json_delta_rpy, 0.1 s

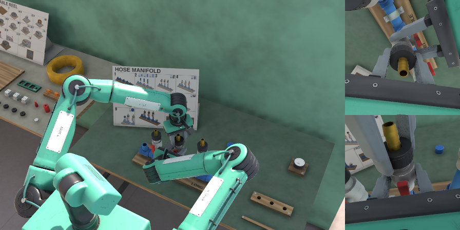R 610 9 162, 94 1 -34, 1 -100 0, 41. L 611 9 206, 0 1 -100, -78 62 1, 41. Base. Camera -299 -540 1443, 59 37 -71, 49 -87 -5

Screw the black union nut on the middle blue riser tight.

{"right": {"grip": 0.28}, "left": {"position": {"x": -0.4, "y": 0.1, "z": -0.2}, "rotation": {"roll": 0.0, "pitch": 0.0, "yaw": -11.6}, "grip": 0.32}}
